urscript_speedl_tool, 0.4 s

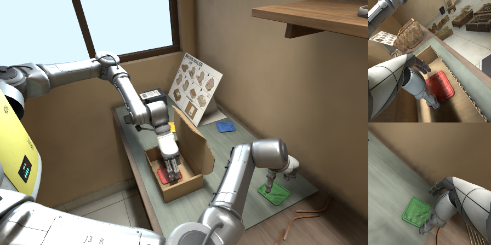R 288 609 490, 1 100 0, 83 -1 55, 95, tips 10 -4 134, 26 107 136, 7 107 135, -11 43 72. L -99 641 596, 2 100 -1, -41 2 91, 88, tips 10 1 135, 25 -103 136, 7 -104 136, -11 -44 69. Base. Camera 690, -3 58 82, 100 6 0

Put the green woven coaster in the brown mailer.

speedl(in_tool([0.000, -0.001, -0.001, 0.00, 0.00, 0.00]), a=5) # right
rq_move(21) # right
set_thumb([0.000, 0.000, 0.000]) # right
set_index([0.000, 0.000, 0.000]) # right
set_middle([0.000, 0.000, 0.000]) # right
set_ring([0.000, 0.000, 0.000]) # right
speedl(in_tool([0.001, 0.078, -0.167, 0.00, -0.25, 0.01]), a=5) # left
rq_move(17) # left
set_thumb([0.000, 0.026, -0.007]) # left
set_index([0.002, -0.014, -0.002]) # left
set_middle([0.000, -0.013, -0.001]) # left
set_ring([0.000, 0.000, 0.007]) # left
set_base([0.000, 0.000, 0.000])
